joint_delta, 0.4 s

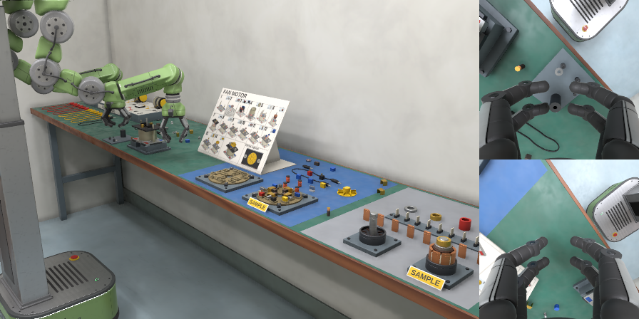R joints 24 -21 72 53 132 132 -33, 444 -359 108, -1 0 -100, -78 62 1, 34, tips 19 -25 147, 18 25 147, -18 25 147, -18 -25 147. L joints -11 -33 73 59 43 -123 6, 424 129 70, 0 -1 -100, -68 74 0, 27, tips 18 21 131, 18 -21 131, -18 -22 130, -18 21 130. Torso joints 750. Base. Camera -586 -2053 641, 60 74 -30, 78 -63 -2

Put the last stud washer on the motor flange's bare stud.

R500500500500500500500501t500500500i500499500m500500501r500500500 L499519454492469553470501t500500500i500500500m500500500r500500500 B500500500
